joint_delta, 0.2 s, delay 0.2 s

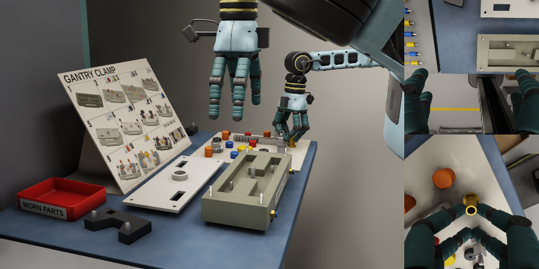R joints 114 100 -122 125 -95 80 56, 353 -383 34, 6 9 -99, -86 51 0, 11, tips 19 -14 130, 19 13 130, -19 7 128, -19 -7 128. L joints 125 54 -98 120 -62 98 -24, 370 179 238, 0 0 -100, 0 -100 0, 112, tips 19 66 131, 19 -66 131, -19 -66 131, -19 66 131. Torso joints 682. Base. Camera 200 834 370, 32 -91 -26, -94 -33 0

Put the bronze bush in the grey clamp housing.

R516503534512524543508489t500510496i500485493m500493496r500507496 B500500500
